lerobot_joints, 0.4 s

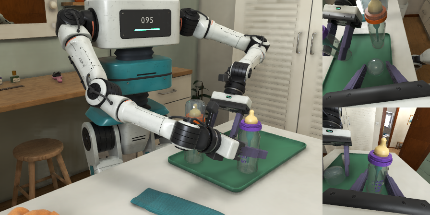R joints 50 0 -35 38 -85 68 -88, 578 105 861, 0 93 -37, 100 0 0, 57. L joints 55 56 -79 116 -109 48 -10, 425 103 831, 21 -53 -82, -93 -38 0, 73. Torso joints 374. Base. Camera 1174 -562 1248, -82 49 -29, 52 86 -1
{"right_j1.pos": 49.8, "right_j2.pos": 0.2, "right_j3.pos": -34.8, "right_j4.pos": 38.4, "right_j5.pos": -84.8, "right_j6.pos": 68.1, "right_j7.pos": -88.5, "right_grip.pos": 44, "left_j1.pos": 55.3, "left_j2.pos": 56.3, "left_j3.pos": -79.4, "left_j4.pos": 116.4, "left_j5.pos": -109.1, "left_j6.pos": 47.5, "left_j7.pos": -10.3, "left_grip.pos": 57, "t1.pos": 374.0, "forward.pos": 0.0, "left.pos": 0.0, "turn_left.pos": 0.0}

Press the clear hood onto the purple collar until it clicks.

{"right_j1.pos": 49.8, "right_j2.pos": 0.2, "right_j3.pos": -34.8, "right_j4.pos": 38.5, "right_j5.pos": -84.8, "right_j6.pos": 68.1, "right_j7.pos": -88.5, "right_grip.pos": 38, "left_j1.pos": 55.7, "left_j2.pos": 56.7, "left_j3.pos": -78.9, "left_j4.pos": 117.9, "left_j5.pos": -110.4, "left_j6.pos": 48.3, "left_j7.pos": -7.9, "left_grip.pos": 35, "t1.pos": 374.0, "forward.pos": 0.0, "left.pos": 0.0, "turn_left.pos": 0.0}
